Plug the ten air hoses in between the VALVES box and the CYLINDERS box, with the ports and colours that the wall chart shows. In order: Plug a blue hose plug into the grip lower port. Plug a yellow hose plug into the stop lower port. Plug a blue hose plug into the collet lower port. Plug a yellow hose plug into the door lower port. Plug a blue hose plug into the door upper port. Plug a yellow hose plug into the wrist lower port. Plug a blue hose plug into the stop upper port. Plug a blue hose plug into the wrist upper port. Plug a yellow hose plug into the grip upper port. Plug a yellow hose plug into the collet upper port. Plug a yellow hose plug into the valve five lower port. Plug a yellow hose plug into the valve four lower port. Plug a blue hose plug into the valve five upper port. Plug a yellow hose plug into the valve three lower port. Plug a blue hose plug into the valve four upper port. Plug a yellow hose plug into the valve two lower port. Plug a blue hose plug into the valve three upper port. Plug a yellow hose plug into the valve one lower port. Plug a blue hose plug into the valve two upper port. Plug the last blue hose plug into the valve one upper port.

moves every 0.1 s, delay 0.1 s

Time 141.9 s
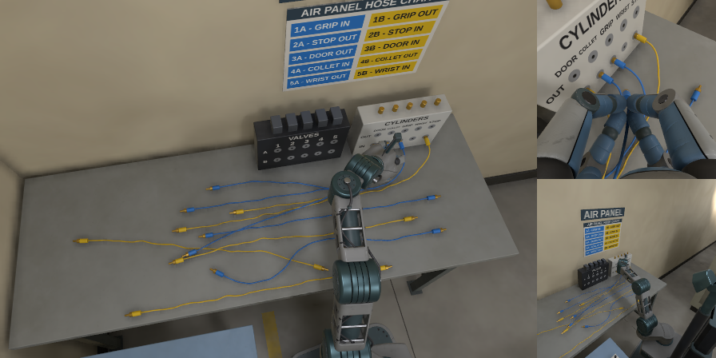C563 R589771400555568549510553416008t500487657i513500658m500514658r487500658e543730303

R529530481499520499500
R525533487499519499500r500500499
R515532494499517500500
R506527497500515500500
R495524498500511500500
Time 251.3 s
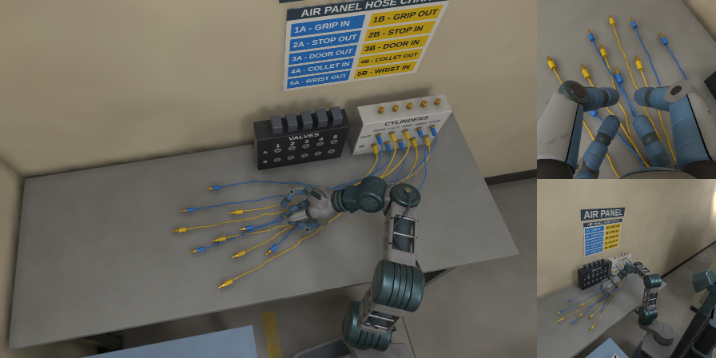C563 R504776359425566502548553570031t500475658i526500657m500525657r475500657e563724300

R445515469500477499500e495503521
R447516470500478499500e488505522
R453517473501481499500e480507520
R460517478501485499500
R472516485500488500500
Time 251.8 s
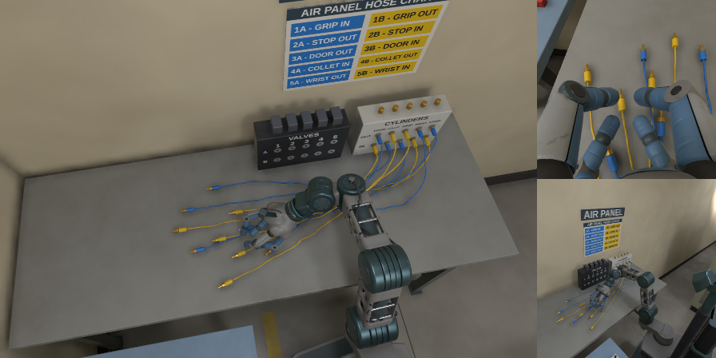C563 R478784344431568475521552583031t500475658i526500657m500525657r475500657e556727310

R484514491500492500500
R494508496500496500500
hold
hold
hold
hold
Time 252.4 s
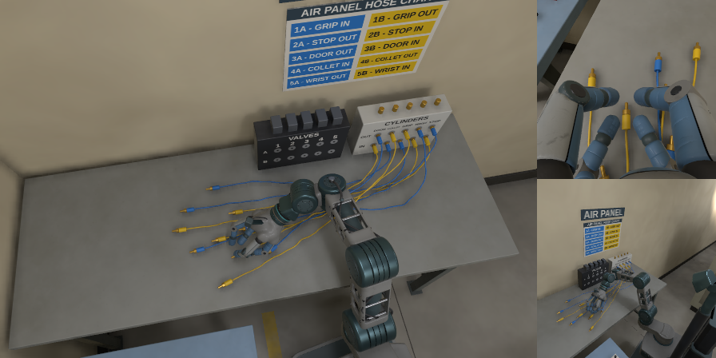C563 R474788341433568470514552584031t500475658i526500657m500525657r475500657e552728313

R500509500
R500519500
R499522500
R500520500
R500516500
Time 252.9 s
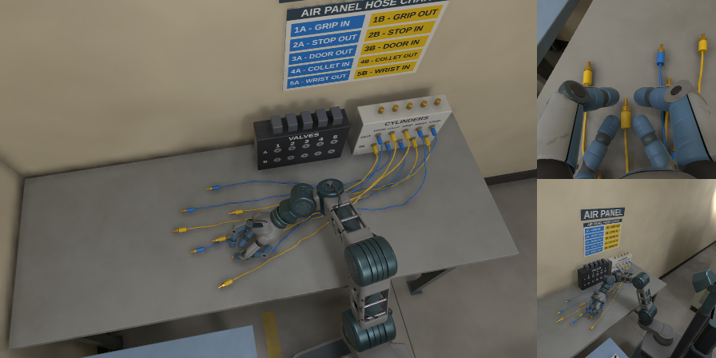C563 R474796341433568470514552584031t500475658i526500657m500525657r475500657e552729314

R500511500t500506500i495500500m500496500r505500500
R500507500
R500504499t500506500i495500500m500496500
R500503500t500506500i495500500m500496500r505500500
R500503500t500506500i495500500m500501500r500500501
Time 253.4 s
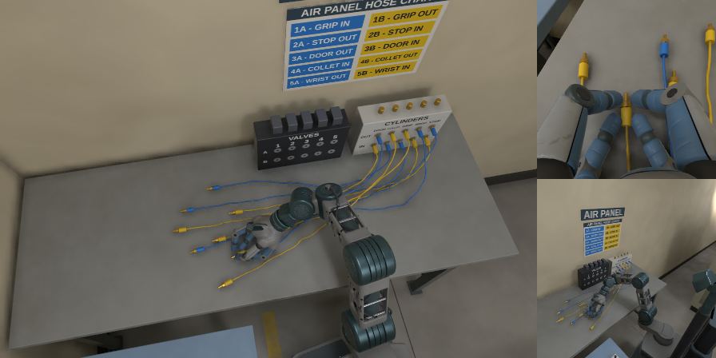C563 R474800341433568470514552584020t500482658i520500658m500521657r480500657e551729314

R500503500t500506499i495500500r499500500
Rt500506500i495500500
Rt500506500i495500500
Rt500505500i495500500m500502501
Rt500505500i495500500
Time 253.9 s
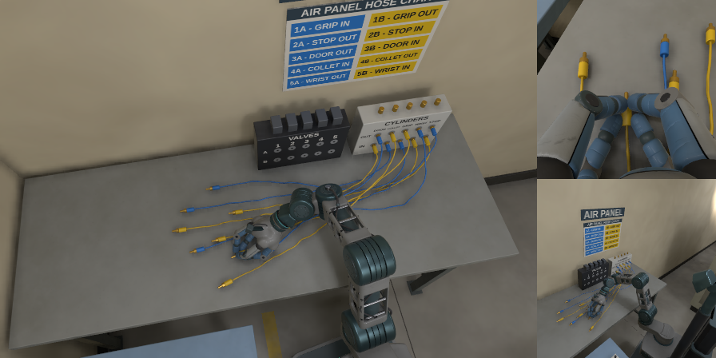C563 R474800341433568470514552584011t500490658i514500658m500521656r480500657e551729314

Rt500494500i502500500m500495502r504500501
Rt500493499m500494501r505500501
Rm500493501r506500501
hold
Rm500493499r506500499
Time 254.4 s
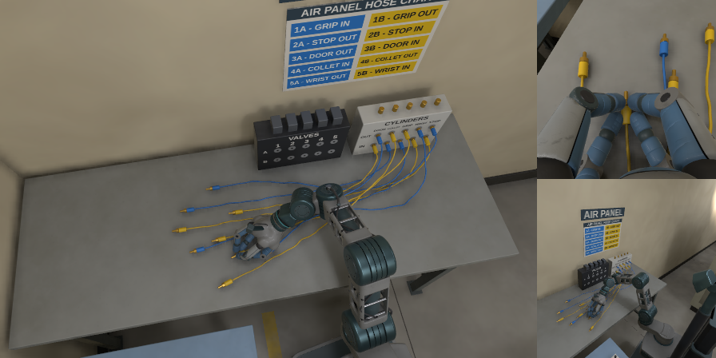C563 R474800341433568470515551585015t500484657i516500658m500519660r481500659e551729314

Rm500493498r506500498
Rm500492497r507500497
hold
Rm500491496r508500496
R498503499
Rm500491496r509500496
Rm500490495
Rr510500495
Rm500489495
Rm500489495r511500495
Rm500489494
Rm500488494r511500494
Rr512500494
R499500499m500487494
R499497499r513500494
R499494499m500486493
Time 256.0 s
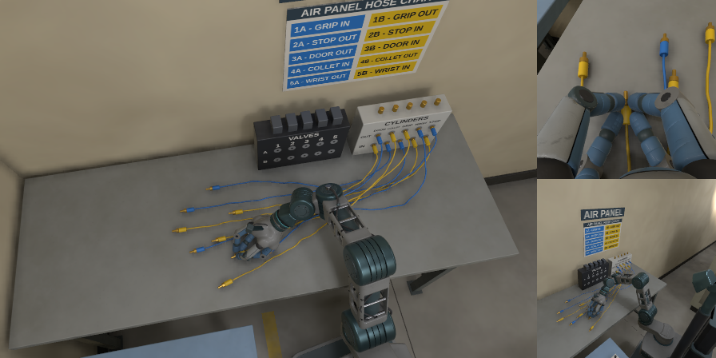C563 R474800341433568470515552584015t500484657i516500658m500518658r482500658e551729314

R500490500
R503488503500503500500r514500493
R509488506500507500500m500485492
R519488513500512501500r515500493
R530489523500518501500m500484492
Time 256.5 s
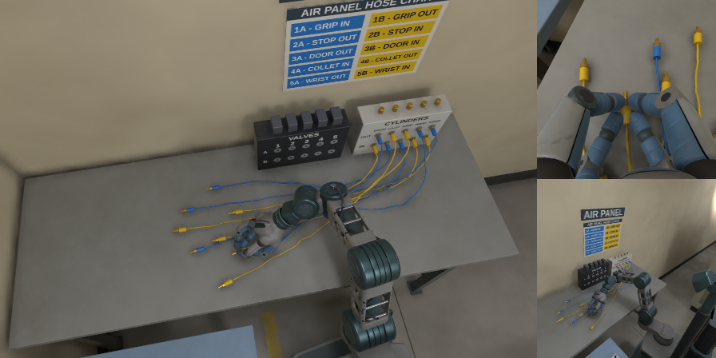C563 R477794344431568476523552583015t500484657i516500658m500518658r482500658e555727310

R540490531500523500500r516500492
R546491535500527500500m500484492
R547493537500530500500r517500492
R546495537500531499500m500483492
R544496536500531499500
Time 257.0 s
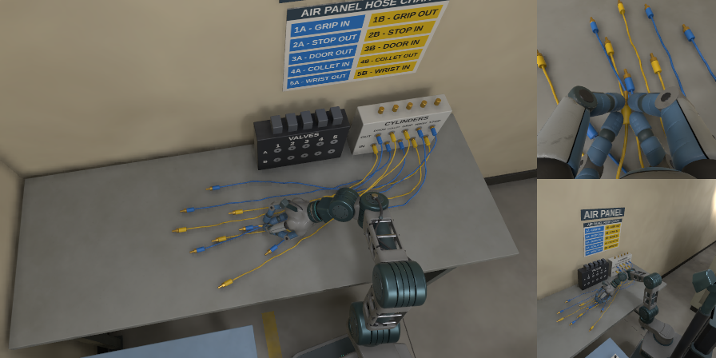C563 R501790363428568513559552561015t500484657i516500658m500518658r482500658e565723296

R543496535500531500500m500482491r518500491
R543497535500532500500
R542498536500532499500
R541498537500531499500m500481490
R541498539500531500500r519500490
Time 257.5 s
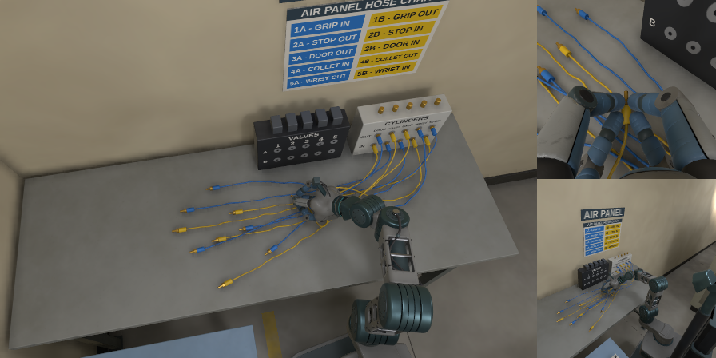C563 R524788383446568550583552519015t500484657i516500658m500518658r482500658e565722286

R541498541500532500500
R541498543500532499500m500480490
R537498542500529499500r520500490
R531499539501524499500m500479489
R522500533501518499500r520500489
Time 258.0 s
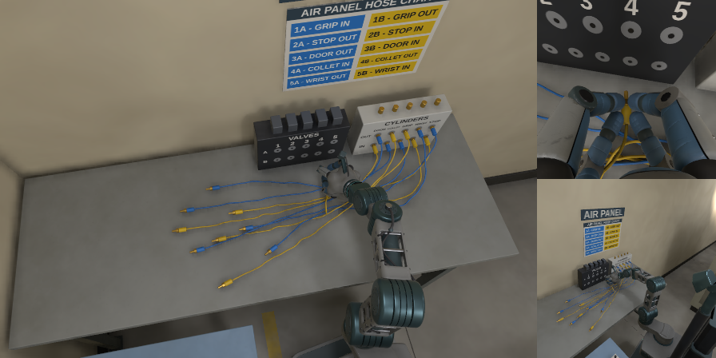C563 R546788406478568570581552474015t500484657i516500658m500518658r482500658e561723291

R511501526501513499500
R503501516501508500500r521500489
R499500507m500478488
Rr521500488
hold
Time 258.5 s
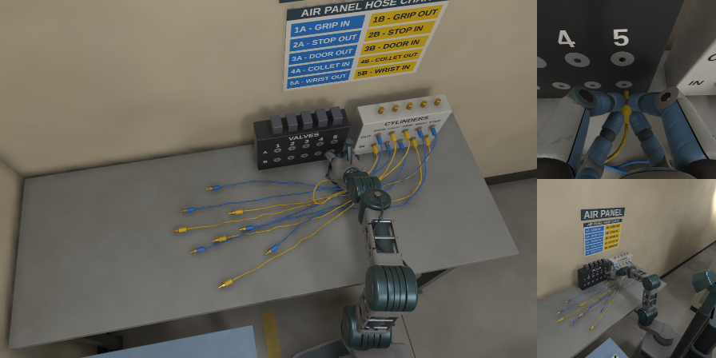C563 R550788413488568573577553464015t500484657i516500658m500518658r483500658e560723297

Rm500477487
Rr522500488
hold
Rr522500487
Rm500476486
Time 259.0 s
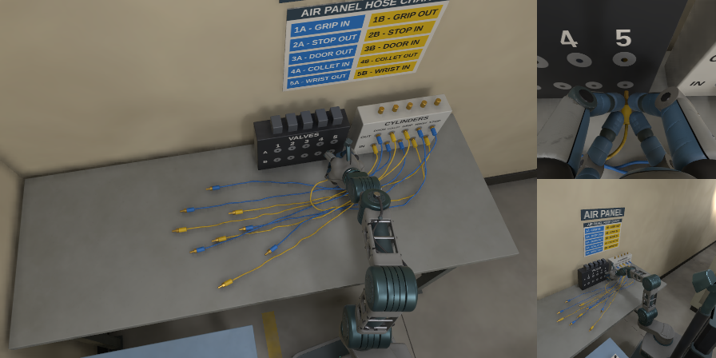C563 R549788413488568573577553464015t500484657i516500658m500518658r483500658e560723297

hold
Rr523500487
Rm500475486
hold
R500501501499500499500r523500486
R499502502m500475485
R498502504m500474485r524500486
R499500504
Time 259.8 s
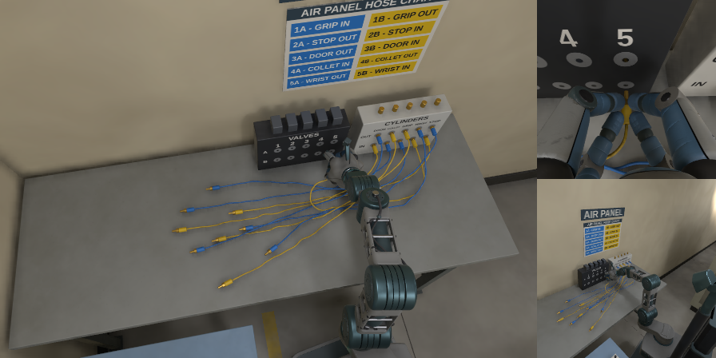C563 R549789414488568572578551464014t500484657i516500658m500517658r483500658e559724298

R500500504
R500500504
R499500506m500473484
R499499506r525500485
R499499505
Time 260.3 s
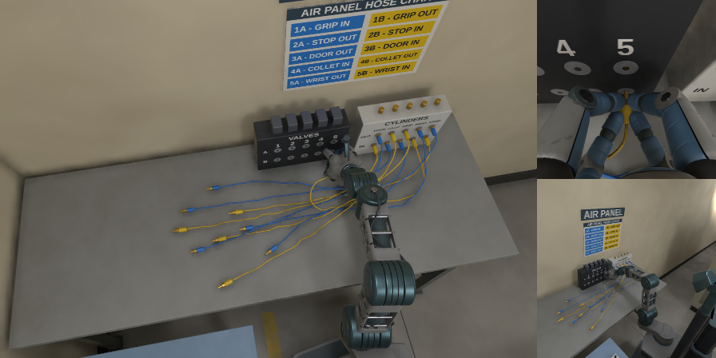C563 R549789416488569572578551463014t500484657i516500658m500517658r483500658e559724300

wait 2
Rm500472483
hold
Rr526500484
R499500503
R499499505
R499500506m500471482
R499500505
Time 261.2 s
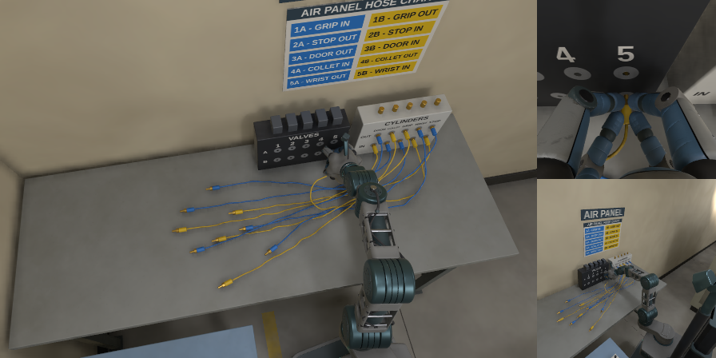C563 R548788418488569572578551463014t500484657i516500658m500517658r483500658e559724302

R499500505501500500500
R499501506r527500483
R499501506502500500500m500470482
R499500506
R499500506
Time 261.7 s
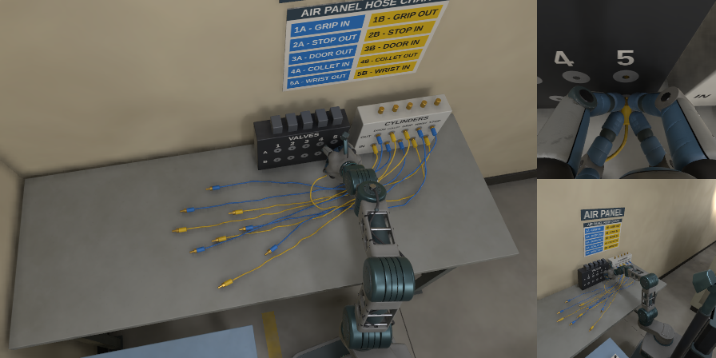C563 R548789418489568572578551463014t500484657i516500658m500517658r483500658e559724302

Rm500470481
R499500506r528500483
R499500506
Rm500469481
R499500506502500500500i501500500
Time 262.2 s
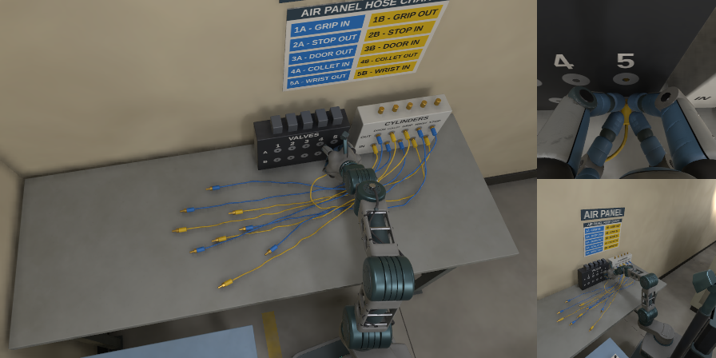C563 R548788419489568572578551464013t500485657i515500657m500517658r483500658e559725303

hold
Rt500499501r529500483
Rm500469480
Ri502500500r529500482
Rt500498501m500468480
R499501504504500501500t500493501i507500501m500472481r525500483
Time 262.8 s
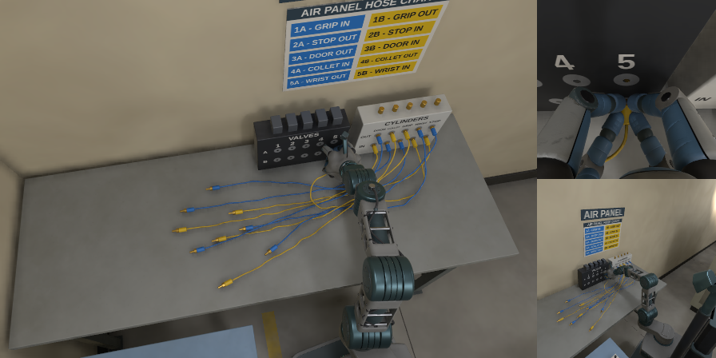C563 R548788419489568573578552464012t500486657i515500657m500517658r483500658e559725303

R500501502509500502500t500492501i508500501m500473481
R500501500514500502500t500483501i516500501m500481483r516500485
R500501499517500503500t500482501i517500501m500483484r515500486
R500500499514500502500t500482502i517500501m500485486r513500487
Rt500485503i514500502m500489490r511500490
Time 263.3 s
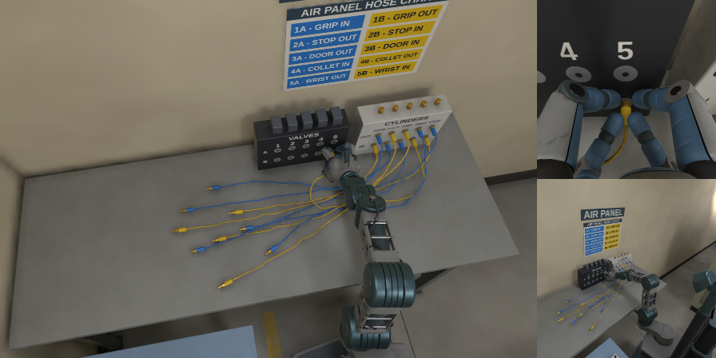C563 R548789419487550586576561476022t500474655i526500655m500515652r483500653e559724298

Rt500490503i509500502m500495497r505500497
R499498501t500498501i497500500m500500501r500500501
Rt500504500i490500498m500500502r502500501
Rt500506499i488500497m500498501r504500500
Rm500500501r502500500
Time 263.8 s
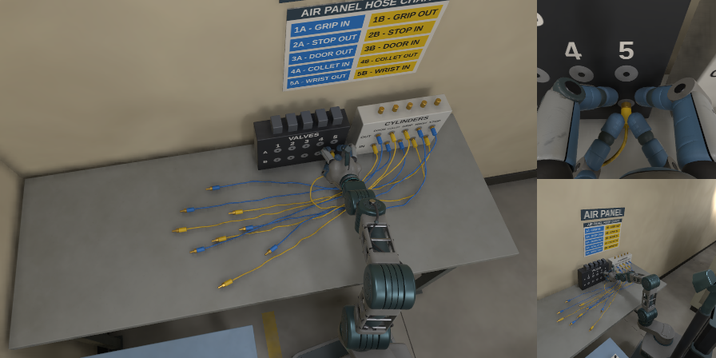C563 R548788419486549586576561477021t500475655i522500654m500515653r484500653e559724298

Rt500503499i494500498
R500501500t500496503i508500504m500515505r486500505
Rt500495503m500517506r483500506
Rm500518505r482500506
Rm500508502r494500502
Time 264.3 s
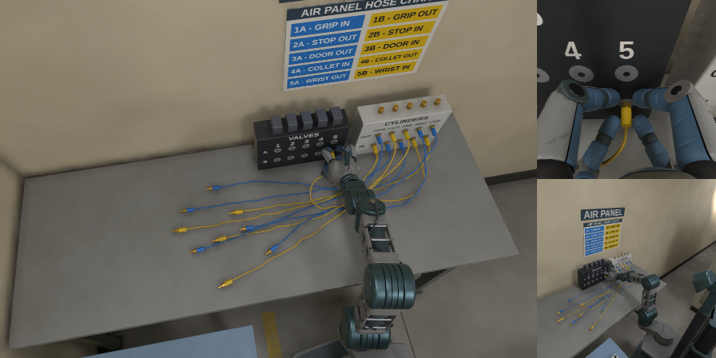C563 R548788418486549586576561477035t500475656i526500657m500529658r470500658e559724298

Rt500496502m500499500r501500500
Rm500496499r504500499
R500498499t500495502i503500501m500496499
R501494496r502500499
R502486489498500500500t500495501i501500500
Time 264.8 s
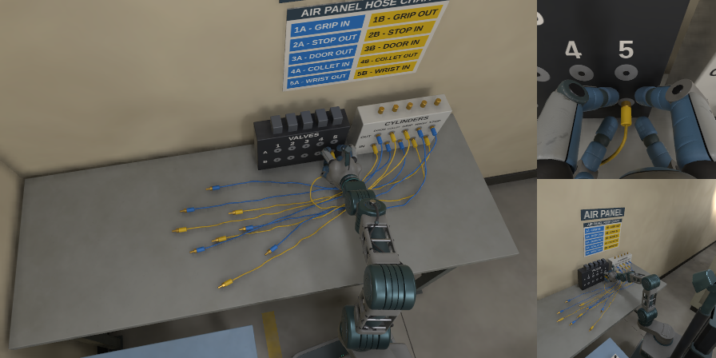C563 R548787418486549586576561477038t500472658i528500657m500528658r472500658e559723297

R504477481493500499500t500499500
R499472473492496499500t500501499
R487477465494488499500t500502499
R475485459496481499500
R465491453497476499500t500501500
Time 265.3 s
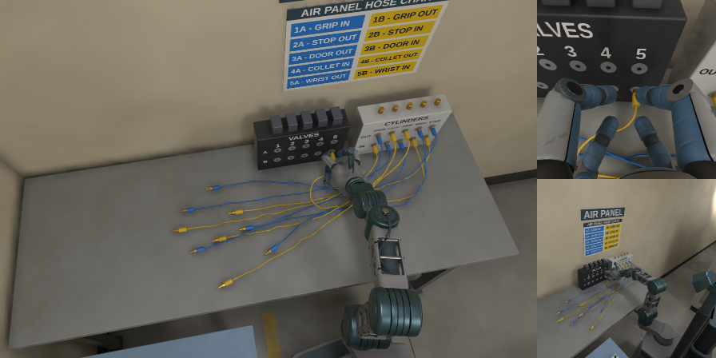C563 R543776402475557578580558483037t500472657i528500657m500528658r472500657e560723281

R459495451498473499500t500501500
R456499451498471499500
R455501451497470499500t500502499i497500499m500496499r504500499
R455502451497468499500t500509496i486500494m500485494r514500494
R454502452497467498500t500503499i496500499m500495498r505500498e506499509
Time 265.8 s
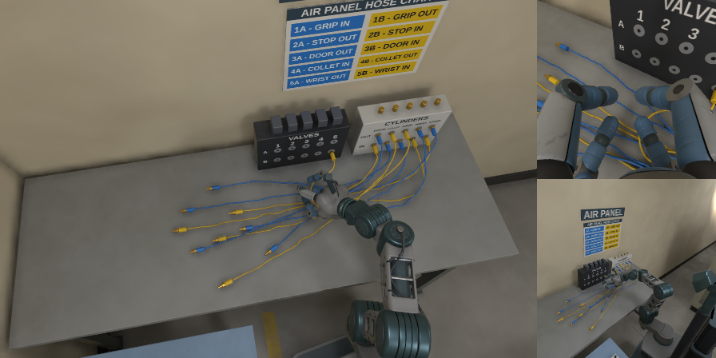C563 R520775375442561554580556523030t500475656i525500656m500524656r476500656e563724273

R454503453497467498500t500510496i486500494m500485493r514500493e504497514
R453504452498467498500t500498501i501500501m500501501r499500501
R454505453498467499500t500505498i491500497m500491497r509500497
R453506453498468498500t500494503i509500504m500510505r490500505
R452507453499468498500
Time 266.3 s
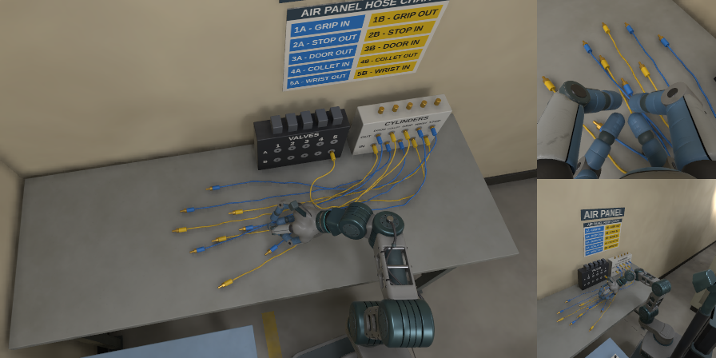C563 R495778350425565513557554562016t500480655i516500653m500515653r485500653e564723281

R452508453500469498500t500494503i510500504
R453510454500471499500
R455511456500473499500
R460513461500477499500
R468514470500482499500m500501500
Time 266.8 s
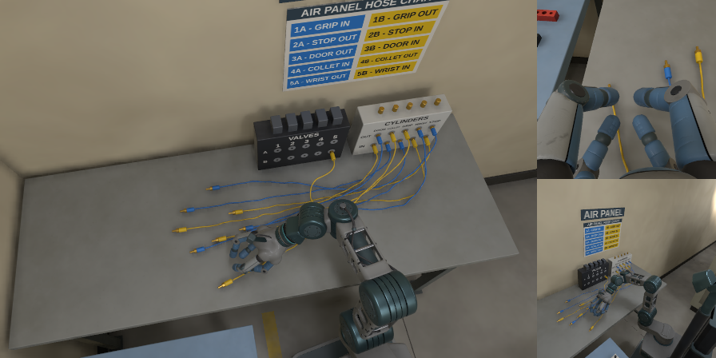C563 R471783325431568475521552583031t500474658i525500657m500525657r475500657e554723294

R479515479500487499500
R489512488500491500500
R495506495
hold
hold
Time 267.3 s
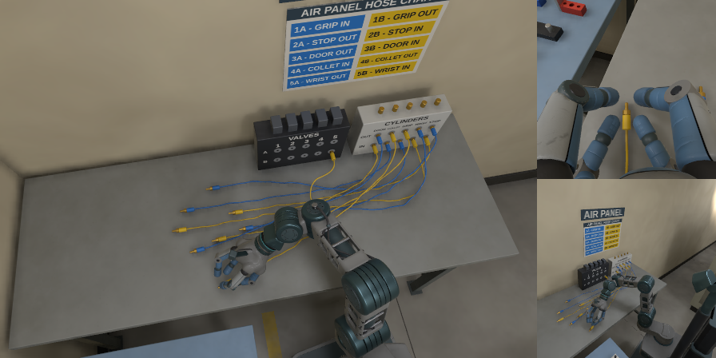C563 R464788319435568466510552585032t500474658i525500657m500525657r475500657e549724298

hold
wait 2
R501509501
R501518501
R501522501
R501520500
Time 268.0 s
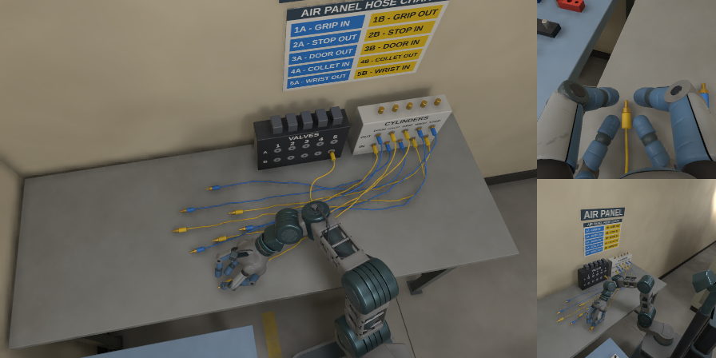C563 R465793319435568466510552585032t500474658i525500657m500525657r475500657e548725299

R500516500
R500511500t500505500i496500500m500495500r505500500
R500506500
R500504500t500505500i496500500m500495500
R500504500t500505500i496500500m500495500r505500500
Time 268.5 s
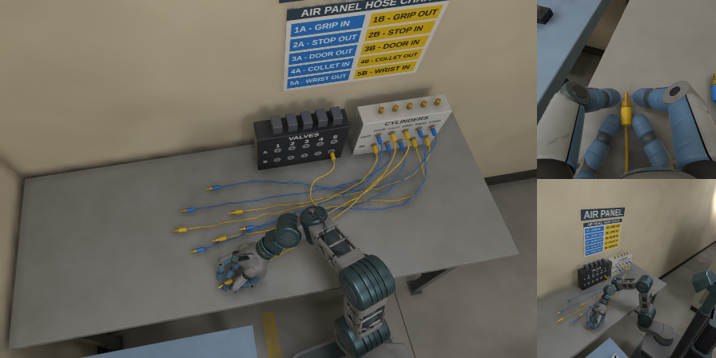C563 R465800319435568466510552585024t500479658i522500657m500522658r478500657e547725301

R500504500t500505500i496500500m500499500r499500500
Rt500505500i496500500m500501500r499500500
Rt500505500i496500500
Rt500505499i496500500
Rt500505500i496500501
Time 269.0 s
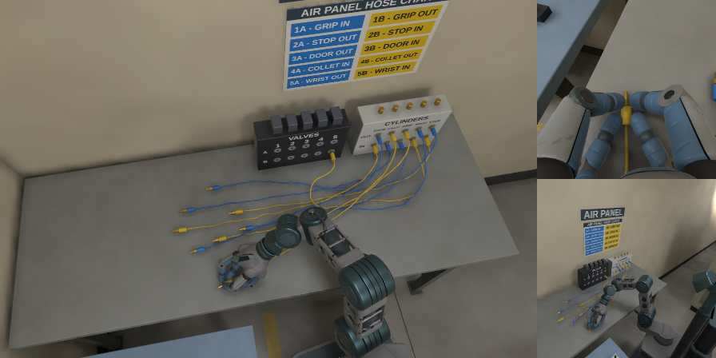C563 R465800319435568466510552585015t500486658i517500657m500520657r480500657e547725301

R500502500t500505500i495500500
Rt500496500i501500500m500496501r504500501
Rm500495501r505500501
Ri502500500m500494501r506500501
Rr506500500
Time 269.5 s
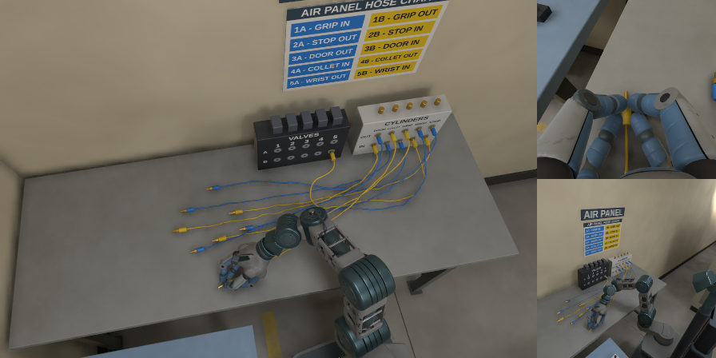C563 R465800319435568466510552585015t500485657i516500657m500519658r481500658e547725301

Rm500494499r506500499
Rr507500498
Rm500493497
Rr508500497
R498503499m500492496
Rr509500496
Rm500491496
Rm500491495r510500495
Rm500490495
hold
Rm500489495r511500495
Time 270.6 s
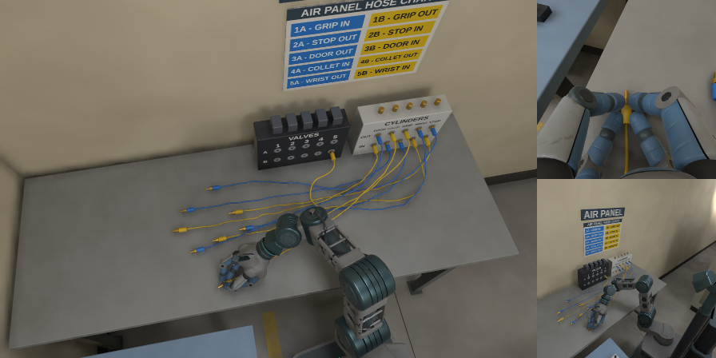C563 R465800319435568466510552585015t500484657i516500658m500518659r482500659e547725301

hold
R499501499m500488494r512500494
R499498499
R499494499m500487494
R500490500r513500493
R503488503500502500500m500486493
R507488508500506500500r514500493
R516489516500511500500m500485493
